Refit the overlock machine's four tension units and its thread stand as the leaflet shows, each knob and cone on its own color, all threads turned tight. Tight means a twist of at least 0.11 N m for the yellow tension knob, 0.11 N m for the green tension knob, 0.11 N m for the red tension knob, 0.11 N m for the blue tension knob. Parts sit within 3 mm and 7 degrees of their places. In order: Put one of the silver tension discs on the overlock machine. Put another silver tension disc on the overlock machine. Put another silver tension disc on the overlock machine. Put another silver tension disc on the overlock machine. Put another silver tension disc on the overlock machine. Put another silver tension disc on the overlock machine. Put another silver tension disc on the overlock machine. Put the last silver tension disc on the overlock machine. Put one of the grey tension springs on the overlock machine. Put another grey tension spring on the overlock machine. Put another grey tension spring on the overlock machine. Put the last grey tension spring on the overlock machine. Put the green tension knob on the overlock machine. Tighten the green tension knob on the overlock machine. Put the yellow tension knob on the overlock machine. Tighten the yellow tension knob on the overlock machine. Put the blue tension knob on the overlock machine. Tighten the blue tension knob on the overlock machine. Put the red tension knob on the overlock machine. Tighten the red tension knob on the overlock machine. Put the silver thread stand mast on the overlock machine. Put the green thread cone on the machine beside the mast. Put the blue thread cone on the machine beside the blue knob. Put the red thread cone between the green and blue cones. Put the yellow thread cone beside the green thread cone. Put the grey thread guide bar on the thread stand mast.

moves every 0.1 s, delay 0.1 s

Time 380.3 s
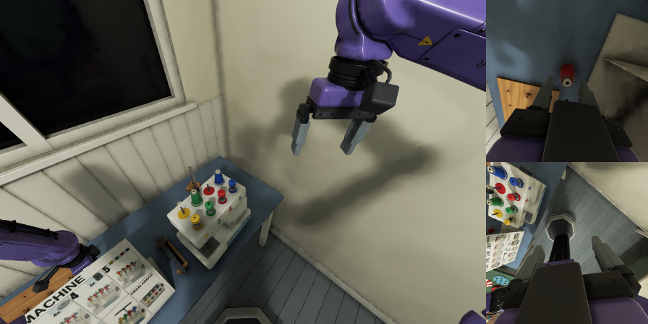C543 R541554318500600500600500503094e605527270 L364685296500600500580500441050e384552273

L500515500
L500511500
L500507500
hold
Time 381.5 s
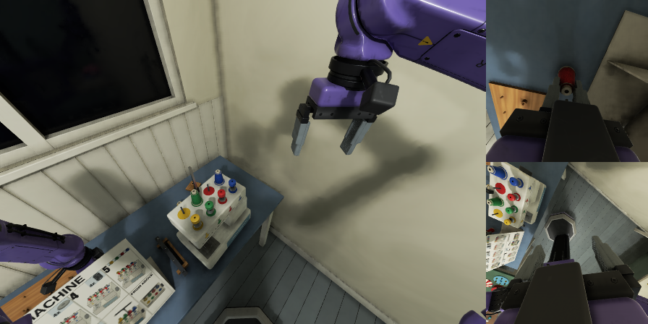C543 R541554318500600500600500503094e605527270 L364690296500600500580500441028e383556274

L502473502
L508459514500501500500
L515454527500502500500
L523454539500504500500
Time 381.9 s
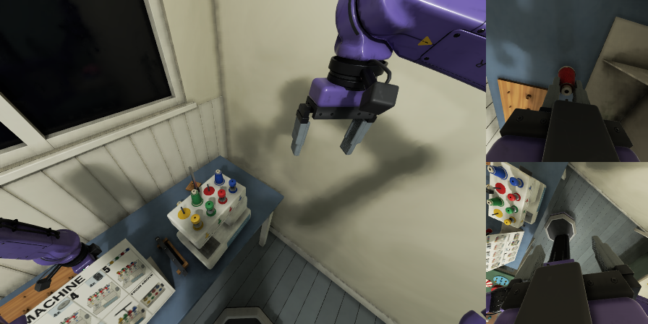C543 R541554318500600500600500503094e605527270 L366679299500600500580500440028e387547273

L529456546500505499500
L532458549500505499500e533474514
L534460549500506499500e534477514
L536460547500506500500e534479513
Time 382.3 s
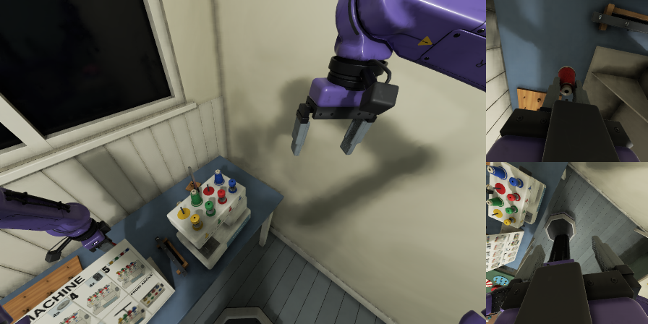C543 R541554318500600500600500503094e605527270 L376665315500600500576500436028e397537277

L539459545500506500500
L541458543500506500500
L542457541500506500500
L544457537500507499500
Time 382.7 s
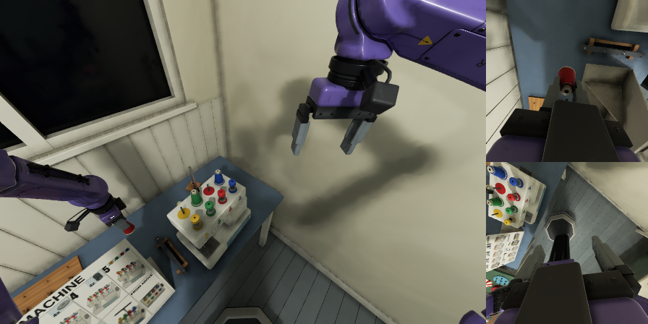C543 R541554318500600500600500503094e605527270 L389651329500600500572500430028e408531280

L546456534500507499500
L548455530500507499500
L549455527500507500500
L552456522500507500500
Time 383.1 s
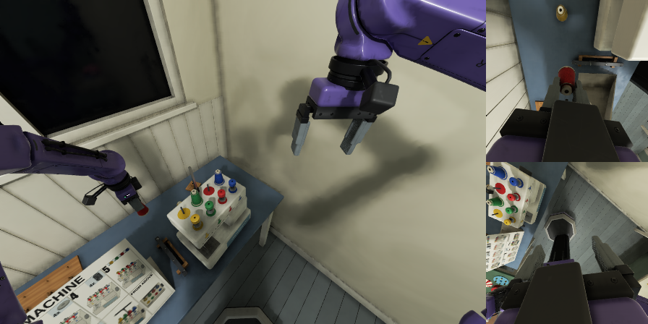C543 R541554318500600500600500503094e605527270 L404636340500600500566500425028e418525279

L554456519500507500500
L556458515500507500500
L558459511500507499500
L560462505499508499500
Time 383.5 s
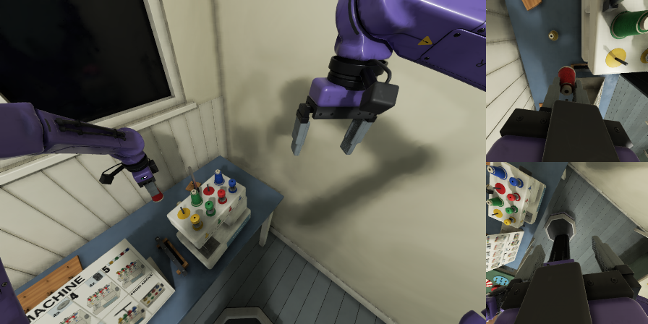C543 R541554318500600500600500503094e605527270 L423622346500600501560501420028e427519276

L562464501499508499500
L564468497500508500500
L565473495500508500500
L566481496500508500500
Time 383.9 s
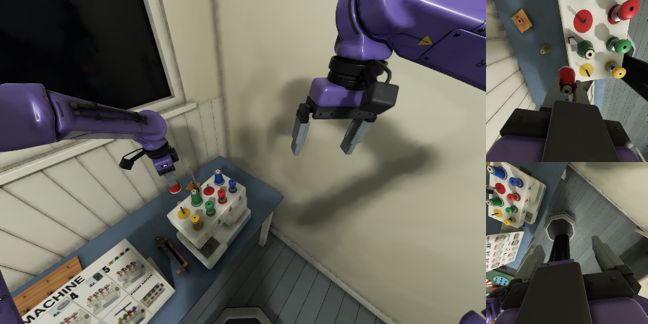C543 R541554318500600500600500503094e605527270 L444611346500600500552501415028e436515272

L564489502499508499500
L553504518500508499500
L539518532500508499500
L521528537500506499500
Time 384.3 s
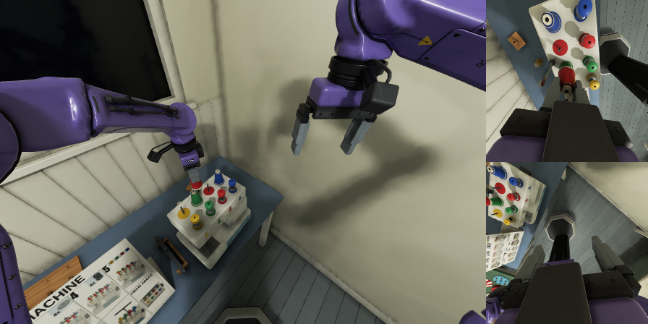C543 R541554318500600500600500503094e605527270 L462610350500600500544500410028e444518277

L509530532500504499500
L502521520
L499511509501501500500
hold
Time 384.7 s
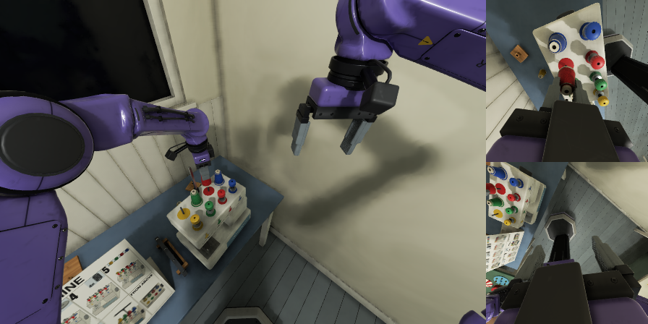C543 R541554318500600500600500503094e605527269 L465618358501600499541499409028e446525285

hold
hold
hold
hold
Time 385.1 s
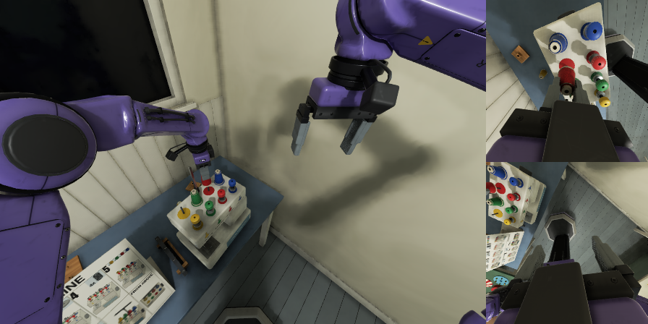C543 R541554318500600500600500503094e605527270 L465618358500600500540500408028e446526285

L500503500
L500506500
L500509500
L500512500
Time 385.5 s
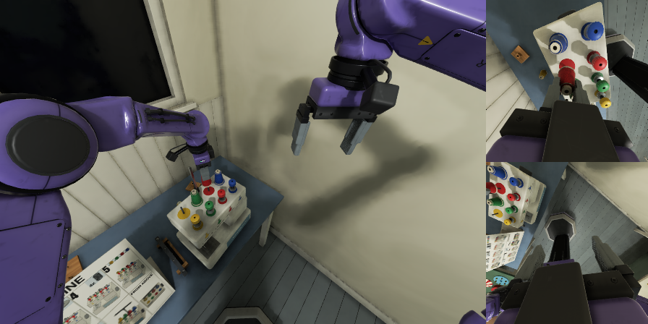C543 R541554318500600500600500503094e605527270 L465619358500600500540500408028e446526286

L500519500
L500526500
L500528500
L500525500
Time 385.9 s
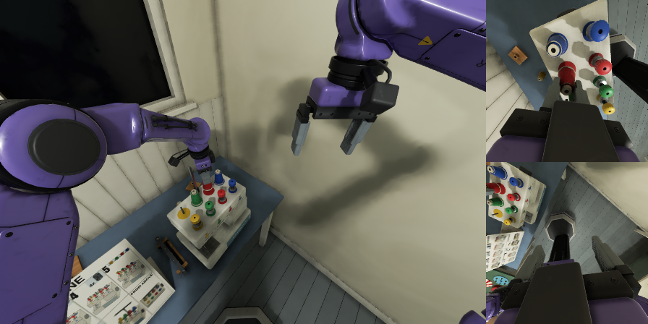C543 R541554318500600500600500503094e605527270 L465627358500600499540499409028e446529288

L500516500
L500508500
hold
hold
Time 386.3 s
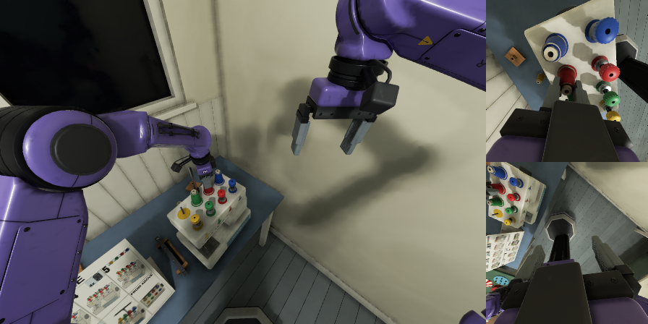C543 R541554318500600500600500503094e605527270 L465631358500600500540500408028e447531290

hold
L500500500500500500522
hold
hold
hold
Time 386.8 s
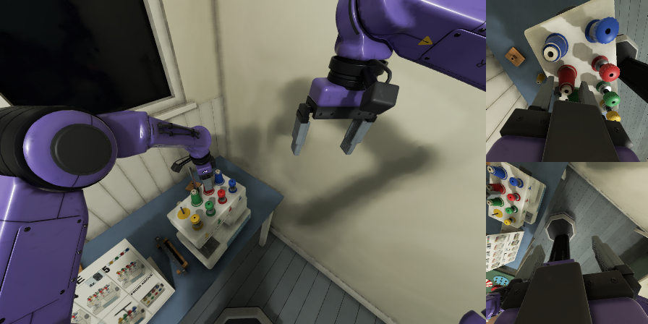C543 R541554318500600500600500503094e605527270 L465631358500600500540500408050e447531290

L500493500
L500481500e502492492
L498471505500499500500
L494468514500497500500
L486476528500494500500
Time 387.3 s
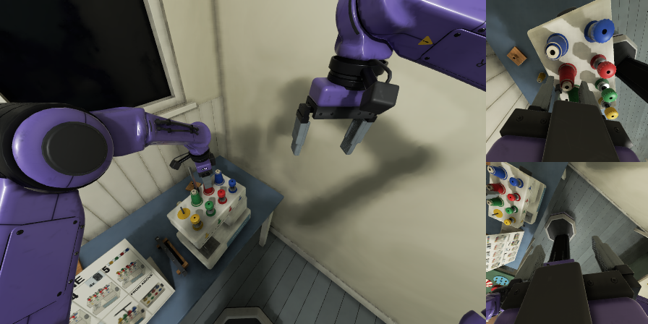C543 R541554318500600500600500503094e605527270 L464625359500600500541500409050e447528288

L477492541500491500500
L469512546500489500500
L464530542500488500500
L461542531500488500500
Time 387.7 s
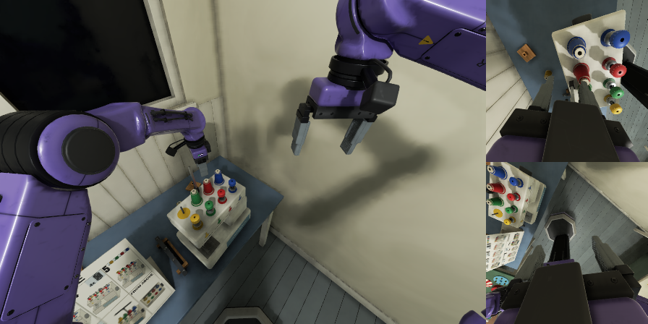C543 R541554318500600500600500503094e605527270 L457623371500600500550499413050e444538296

L460549518501489500500
L459552507501490500500
L458553498501491500500
L458553493501491500500
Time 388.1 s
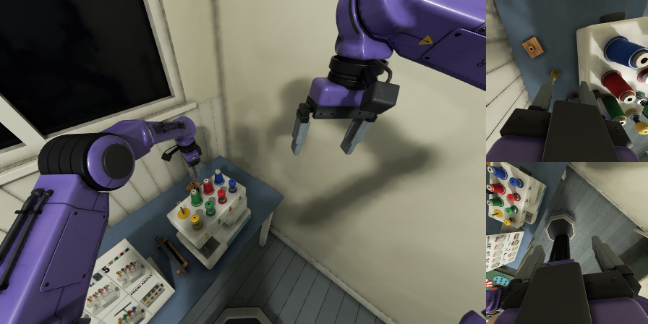C543 R541554318500600500600500503094e605527270 L444638378501600499560499420050e438550302

L458553490501492500500
L459554489501492501500
L459554488500493501500
L462555489500494501500
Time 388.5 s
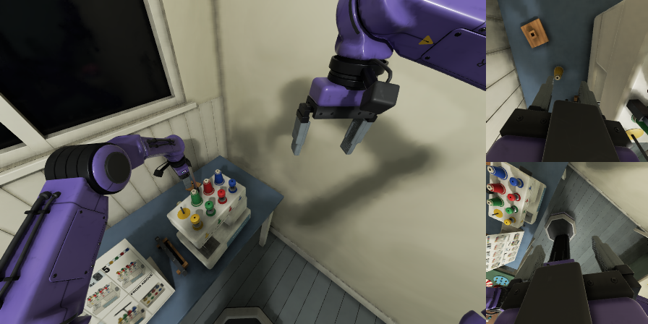C543 R541554318500600500600500503094e605527270 L430656375500600500567500426050e432557304

L465556489500495500500
L473554492501496500500
L482547494501497500500
L491534497
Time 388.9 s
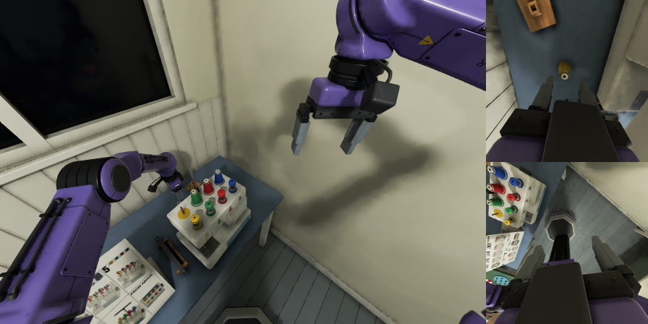C543 R541554318500600500600500503094e605527270 L419674371500600500572499430050e427569306

hold
L499507500
L500501500
hold
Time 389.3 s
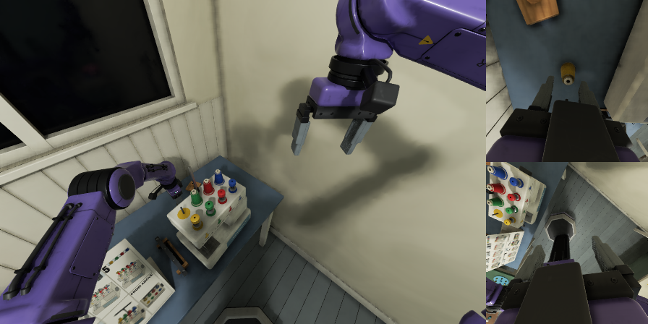C543 R541554318500600500600500503094e605527270 L418681371500600500572500431050e427573306

hold
L501508499
L502516497
L502521497
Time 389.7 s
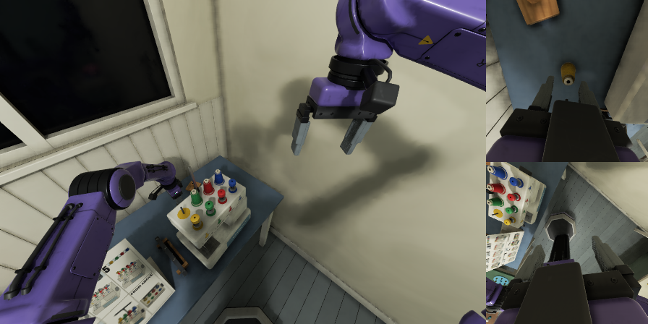C543 R541554318500600500600500503094e605527270 L418683370500600500572500431050e427575306

L501519498
L500515500
L500511500
L500507500
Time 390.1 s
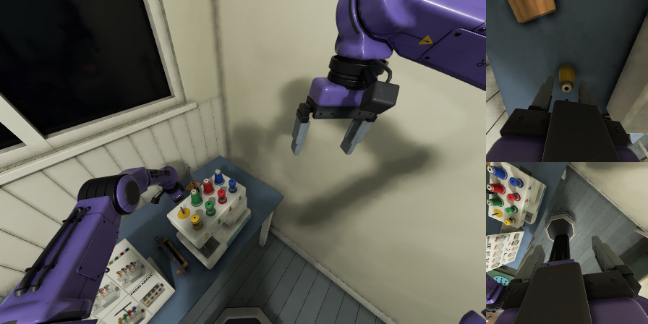C543 R541554318500600500600500503094e605527270 L418689370500600500572500431050e427580306

hold
hold
L500500500500500500460
L500500500500500500460
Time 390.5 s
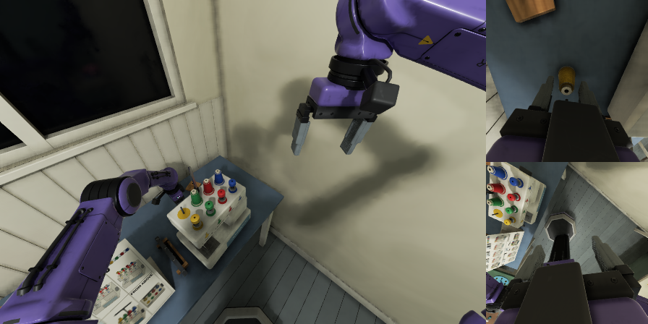C543 R541554318500600500600500503094e605527270 L418690370500600500572500431042e427581306

L500500500500500500460
L500500500500500500490
L500500500500500500490
L500500500500500500490
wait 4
L500487500
L501472499500499500500
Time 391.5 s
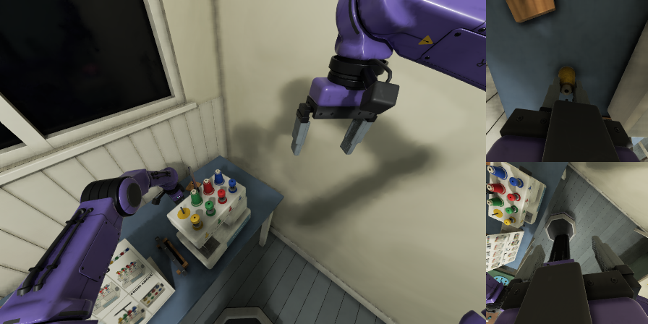C543 R541554318500600500600500503094e605527270 L418689370500600500572500431028e427580306

L503453494500495500500
L506442487499490500500
L510436480499484500500
L512435477499480500500
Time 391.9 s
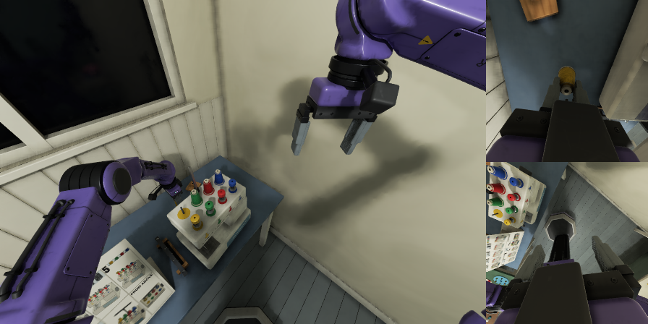C543 R541554318500600500600500503094e605527270 L420672367500600501578500438028e428561305

L513435474499479500500e517434478
L514435474499478500500e520438474
L514436473499478500500e521442470
L515436472499478500500e520447467
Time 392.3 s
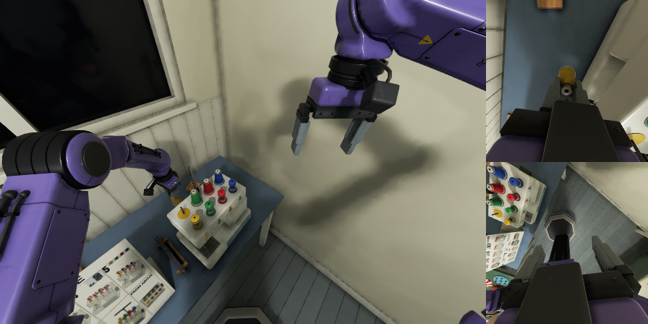C543 R541554318500600500600500503094e605527270 L424651359500600501591501459028e434540296

L517437471499479499500e521451463
L518438469499479499500e522454460
L521441467499478499500e524458457
L525445465499478500500
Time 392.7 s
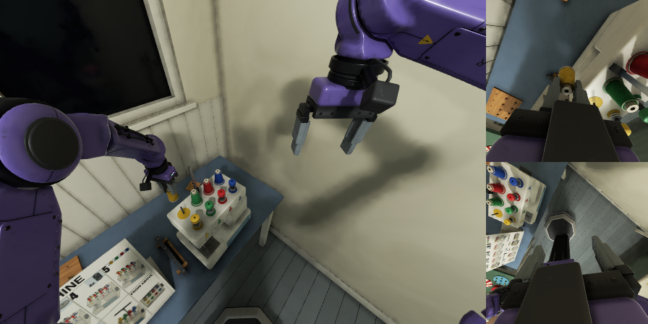C543 R541554318500600500600500503094e605527270 L430631349500600501598500482028e441524283

L531453461498477500500
L536463458498478500500
L535480461499481500500
L530494469499485499500e518489473
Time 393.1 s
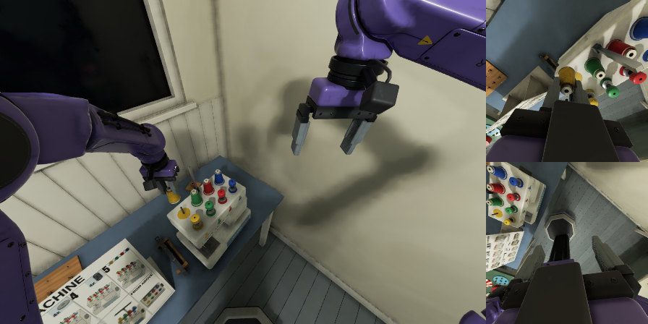C543 R541554318500600500600500503094e605527270 L440617336499600501600501507028e451514268

L519502481499491499500e508495487
Le501498495
hold
hold
